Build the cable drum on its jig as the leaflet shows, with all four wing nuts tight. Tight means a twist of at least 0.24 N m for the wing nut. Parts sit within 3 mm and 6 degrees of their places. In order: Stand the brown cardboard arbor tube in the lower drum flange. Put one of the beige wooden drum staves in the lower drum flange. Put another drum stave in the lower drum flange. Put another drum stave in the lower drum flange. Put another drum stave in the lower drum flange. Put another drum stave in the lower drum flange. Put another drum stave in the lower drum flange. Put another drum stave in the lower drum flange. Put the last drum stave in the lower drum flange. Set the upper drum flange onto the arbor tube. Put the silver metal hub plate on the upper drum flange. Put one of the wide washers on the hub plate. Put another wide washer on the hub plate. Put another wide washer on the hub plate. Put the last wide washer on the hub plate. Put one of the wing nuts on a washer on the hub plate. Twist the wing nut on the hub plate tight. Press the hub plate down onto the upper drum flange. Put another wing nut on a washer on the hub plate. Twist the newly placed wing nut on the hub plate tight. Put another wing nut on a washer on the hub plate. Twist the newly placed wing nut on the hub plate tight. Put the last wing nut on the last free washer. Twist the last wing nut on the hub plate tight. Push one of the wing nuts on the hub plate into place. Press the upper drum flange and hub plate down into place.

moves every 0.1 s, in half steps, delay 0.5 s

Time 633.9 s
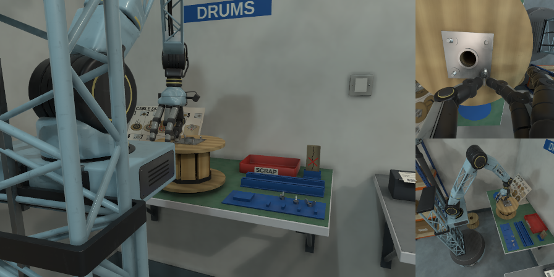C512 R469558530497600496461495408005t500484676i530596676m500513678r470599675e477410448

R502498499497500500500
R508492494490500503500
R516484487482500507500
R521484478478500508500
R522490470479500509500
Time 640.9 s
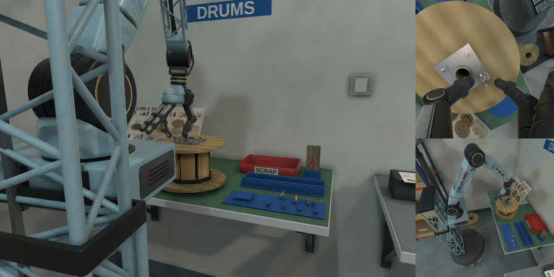C512 R471556529494600496416493446040t500467676i530624657m500530678r470625657e473408447

hold
hold
hold
hold
R500506500502518499500
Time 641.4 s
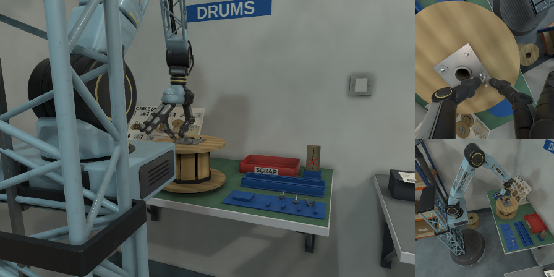C512 R471556529494600496416493447014t500481676i530624657m500518679r470625657e473408447

R500512500502536496500
R499510498500526497500
R499504498500512500500
R502502499500516500500
R500500500500530500500
R497500500500542500500
R500502500500550500500t500501499
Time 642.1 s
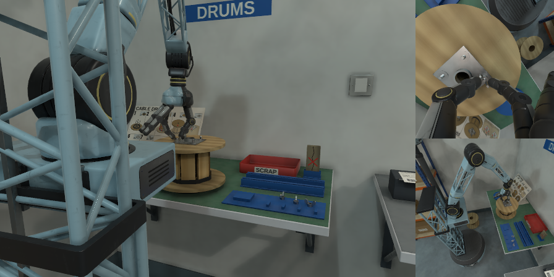C512 R471557529495600498408495461012t500481676i530624657m500517678r470625657e471408447

R499504498500556500500t500503499
R499504498499562498500t500504499m500499500
R499504498499570498500t500505499m500498500e467498504
R499504498500574500500m500497500
R499502498500578500500t500505498m500496499
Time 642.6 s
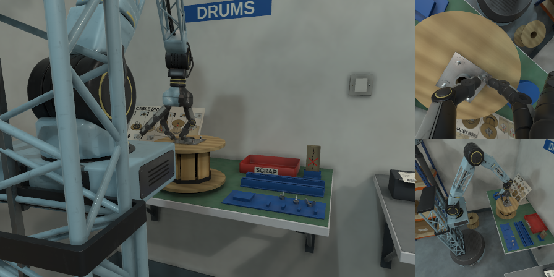C512 R471558529495600499401495486014t500480676i530624657m500517678r470625657e469408447

R499502498500582500500t500506498m500495499
R498502501500584500500
R498502501500584500500
R498502501499584498500t500501500m500498499
R498502501499582498500m500497498e451502506
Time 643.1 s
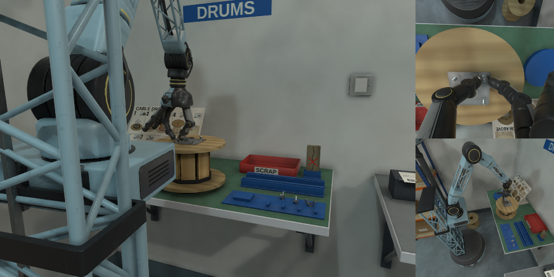C512 R472558529495600502412495548014t500481676i530624657m500518679r470625657e462407448

R498502501502580499500t500501500m500495498
R500502500502578499500t500502499m500494497
R502502499500574500500t500504499m500492497
R502502499499568498500t500506498m500491496
R502502499499562498500
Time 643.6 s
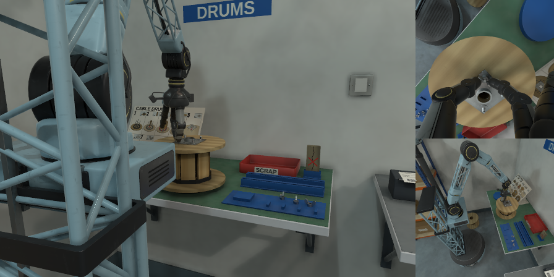C512 R472558529498600504472495596015t500480676i530624657m500518679r470625657e453406448

R502502499502558499500t500503499m500496499
R506502492500552500500m500490499
R511502491499544498500t500504499m500489499
R516504492499528498500t500509497m500487497
R518504490499514498500t500514496
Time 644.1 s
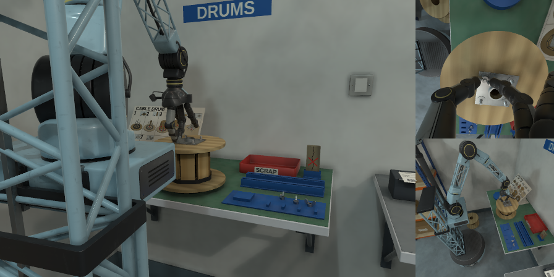C512 R471558529501600505537495593017t500480676i530624657m500521679r470625657e443407449

R518506488t500518494
hold
R517504489497504500500
R512504496497490500500
R507504502497476500500
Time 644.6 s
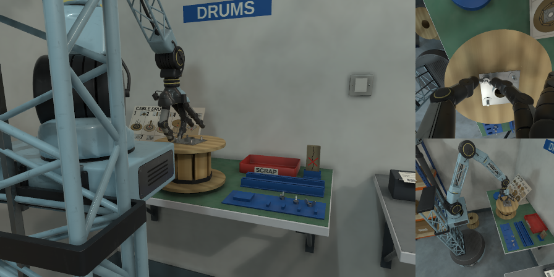C512 R470558530503600505564494577024t500476677i530624657m500524680r470625657e437408450

R508502504499462498500
R511504504500452500500t500506498
R511502504500448500500t500507497
R509502505500450500500t500508496m500490497
R505500503500460500500t500509496m500491498
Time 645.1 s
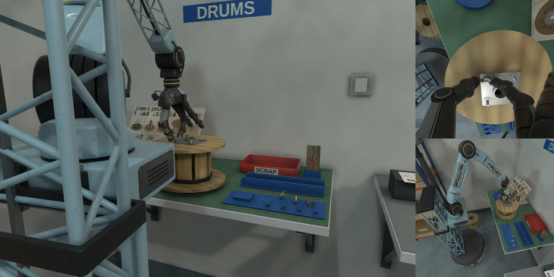C512 R469558530503600505561495579023t500478677i530624657m500525680r470625657e437408450

R503498500500472500500m500492498
R503500500500486500500t500505498
R500500500500496500500
R500500500e493500501
hold
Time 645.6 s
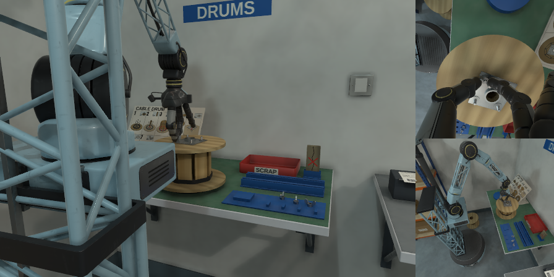C512 R471558531501600505519495598010t500482675i530624657m500516678r470625657e444407450

hold
R500500497500496500500
R502500496500492500500
R504500492500488500500
R505500491500484500500t500495503
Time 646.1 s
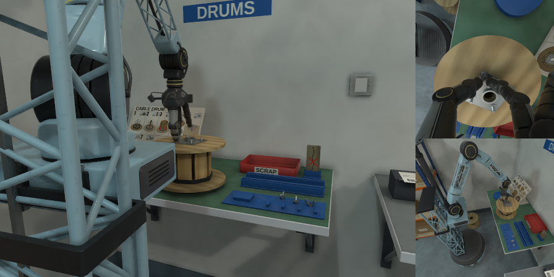C512 R471558531500600505509495599007t500484674i530624657m500515678r470625657e446407450

R504500489498484501500t500491504
R504500489498486501500t500493503
R505502491500490500500t500498501m500490497
R505502491500492500500t500502499
Rm500488496
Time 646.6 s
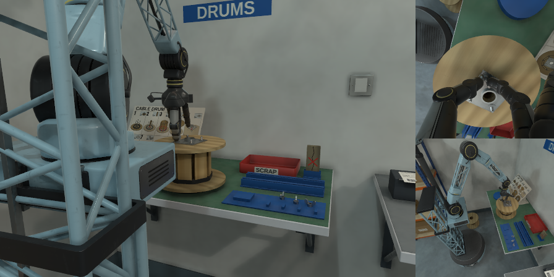C512 R471558530500600506502494600007t500486674i530624657m500516679r470625657e446407449

R504502492
hold
hold
R505502491
R506502488m500487497
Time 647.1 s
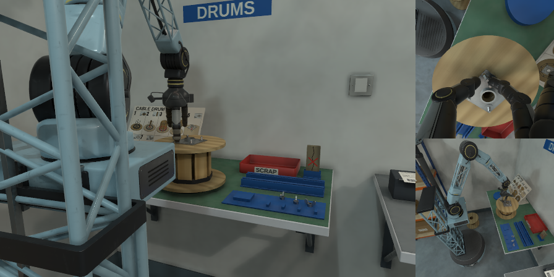C512 R472558529499600506491494599015t500480677i530624657m500519680r470625657e449406448

R507502484
R509504482m500486496
R510504484m500485496
R511506486m500484496
R510506487m500484496
Rm500485496
Rm500485496
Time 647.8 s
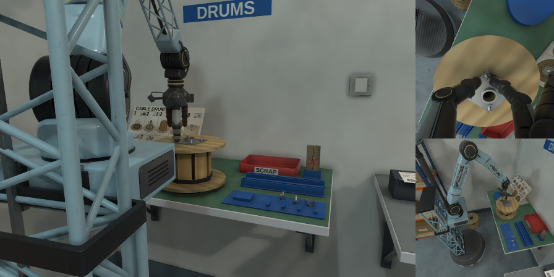C512 R472558529499600506491494599017t500481676i530624657m500521681r470625657e449405447

R511506491
Rm500491495
R506504498t500498500m500492494
R502502506m500490494
R499496511m500489494
R497492513m500489495
R496490511m500491497
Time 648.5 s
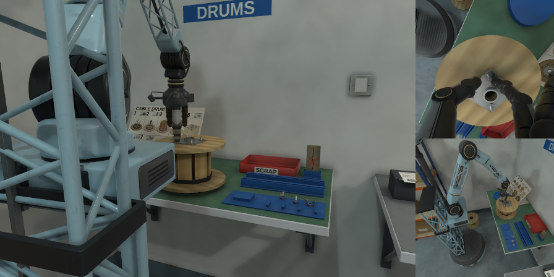C512 R472558527499600507490493599021t500481676i530624657m500525682r470625657e450405446

R498488507
R506476501m500499501
R519468492497500500500m500504503
R549480481m500505503
R580496471497500500500
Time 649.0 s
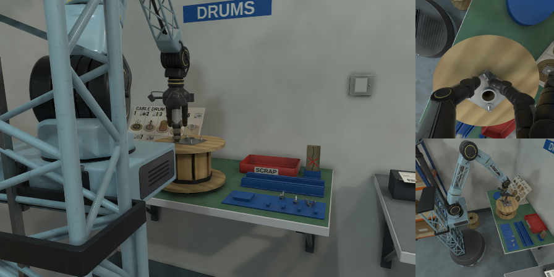C512 R472557529499600506491494599016t500479676i530624657m500519676r470625657e449406448

R599506463496500501500
R602512461494500499500
R596516463m500501500
R584516467496500498500e530508512
R559520475e520510515
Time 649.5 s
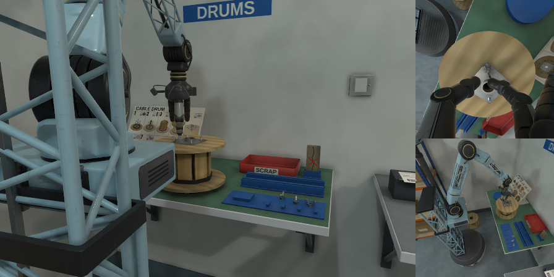C512 R476552528499600504491496599015t500479676i530624657m500517677r470625657e450404445

R531524488
R512524496
R502522499
R500522500
R501518502500498500500
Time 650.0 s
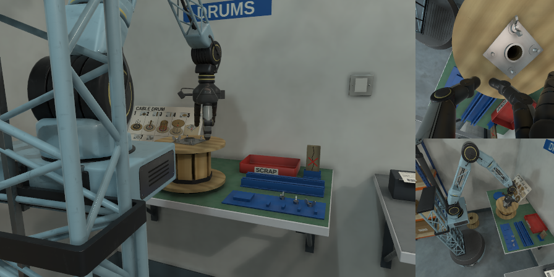C512 R502555518500600501491499600016t500479676i530624657m500519678r470625657e461405446

R504516507500492500500
R509516514500486500500
R512516518501482502500
R512516518503480500500t500500501
R511516520503482500500m500502501
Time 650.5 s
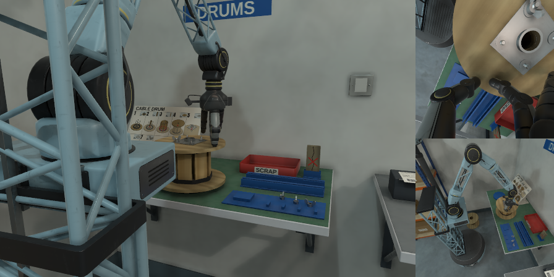C512 R506560516500600500491500600016t500479676i530624657m500519678r470625657e464408449

R510516518503484500500
R507516512503490500500m500503502
hold
Rt500502501
Rm500504502
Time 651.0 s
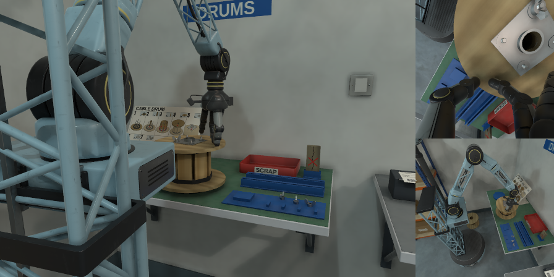C512 R508561519500600499479501598016t500479675i530624657m500517677r470625657e466409451

R504514505t500500501m500507502
R504506505t500495500m500511501
R503494503t500491500m500516501
R498482504t500486500m500520501
R494474505501498502500t500487500m500515500
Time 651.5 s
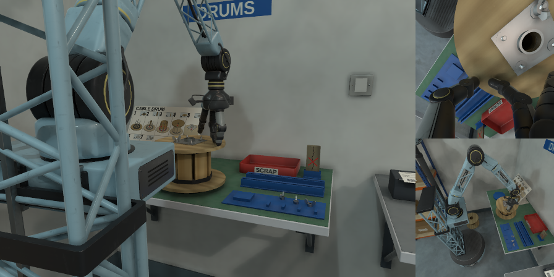C512 R509560521500600498472502596016t500478676i530624657m500517678r470625657e467410452

R492472506t500488499
R491474508500498500500t500490499m500505499
R477480519500496500500t500489500m500506500
R461488532499492498500t500489500m500509500
R454492538497490500500t500488500m500511500
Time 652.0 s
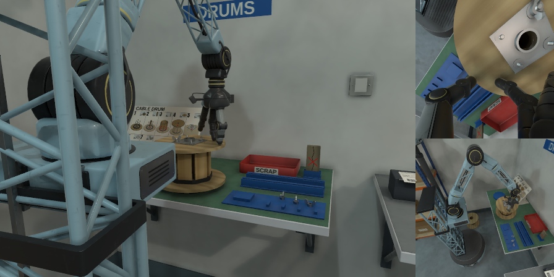C512 R509558522500600499471501596043t500468676i530624657m500535679r470625657e467409451

R452492539497490500500t500488500m500511500
R451494538497492500500t500488500m500511500
R449498542499492498500t500488500m500511500
R449500542499490498500t500488500m500512500e471514524
R449498542497490500500t500488500m500512500e472516523
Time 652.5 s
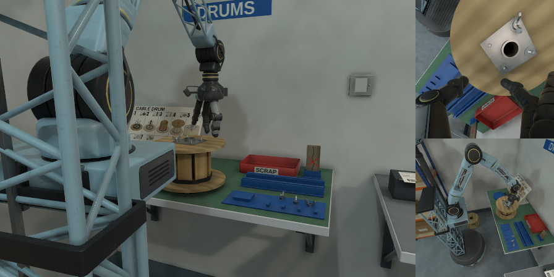C512 R504553526500600499468501595068t500454676i530624657m500545678r470625657e464408449

R449498539497490500500t500488500m500511500e479514522
R454500538499490498500t500487500m500511499
R455500537499492498500m500509499
R454502535499492498500t500493500
R467506527500494500500
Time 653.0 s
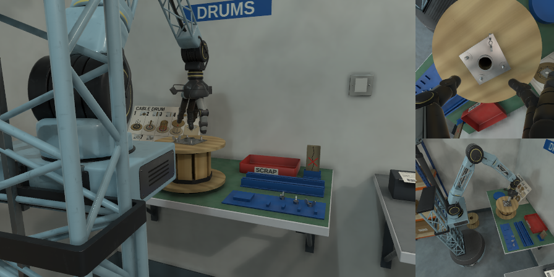C512 R490552537501600497460503591102t500437676i530624657m500562679r470625657e458411455

R480510516500496500500m500501500
R486512511500496500500
R488512510
R492508506
R498502501500500500500
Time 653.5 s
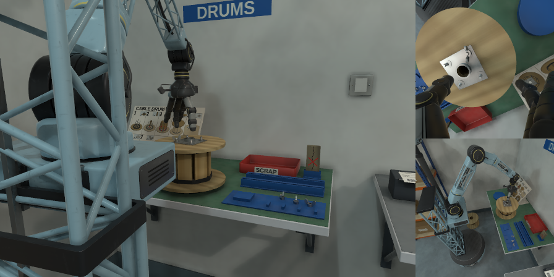C512 R476552548503600495451506587134t500421676i530624657m500578678r470625657e452415460

hold
hold
R500514500
R502528499
R501534502
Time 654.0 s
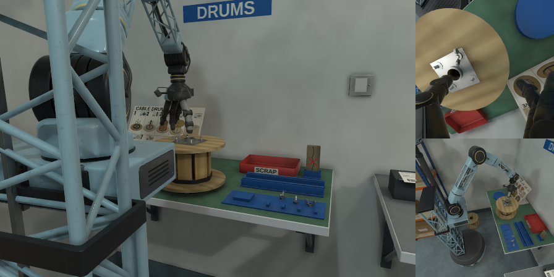C512 R473554551503600494450507586136t500419676i530624657m500579678r470625657e451417464

R501530502
R500528497
R500524497
R500514500
hold
hold
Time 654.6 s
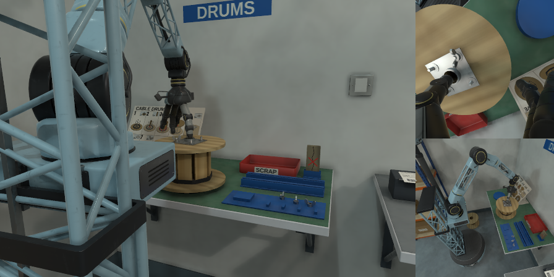C512 R473559551503600494450507586136t500419676i530624657m500579678r470625657e451419466

hold
Rt500504500m500496500
Rt500508500m500492500
Rt500511500m500490500
Rt500509499m500489500
Rt500495500m500489500
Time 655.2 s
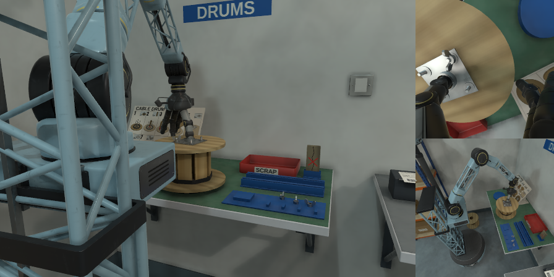C512 R473564551503600494450507586136t500419676i530624657m500579678r470625657e451421468

Rt500500501m500493501r500499501
Rt500510503i500496503m500482502r500496503
Rt500521502i500493506m500469500r500492506
Rt500522502i500493506m500465499r500493506
Rt500524501i500492506m500461497r500492506
Rt500524501i500492506r500492506
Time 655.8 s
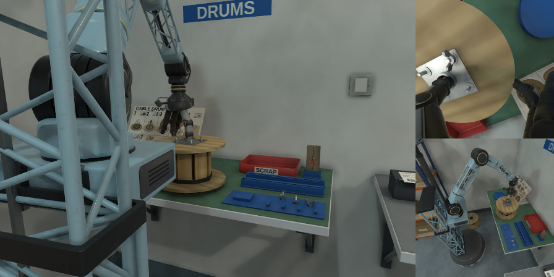C512 R473564551503600494450506586121t500424676i530624657m500567678r470625657e451421468

Ri500492506r500492506
Ri500492505r500492505
Ri500494504
Rr500497502
Ri500497502r500495503
